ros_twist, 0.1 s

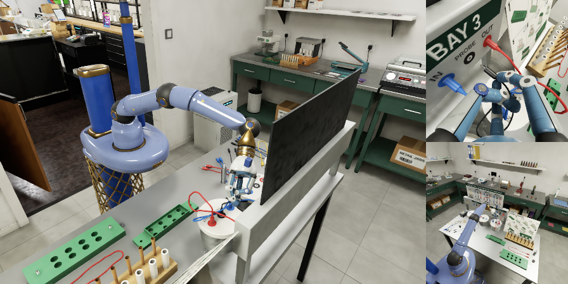R 761 -51 206, 35 -65 -67, -94 -26 -24, 15, tips 0 28 100, 8 3 143, -8 4 143. Base. Camera 1102 -564 794, -57 64 -51, 75 67 2

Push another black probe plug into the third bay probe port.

twist: {linear: {x: 0.007, y: -0.002, z: 0.000}, angular: {x: 0.00, y: 0.00, z: 0.00}}
gripper: {position: 0.000}
thumb: {thumb_x: 0.000, thumb_y: 0.000, thumb_z: 0.000}
index: {index_x: 0.000, index_y: 0.000, index_z: 0.000}
middle: {middle_x: 0.000, middle_y: 0.000, middle_z: 0.000}
cmd_vel: {linear: {x: 0.000, y: 0.000}, angular: {z: 0.00}}
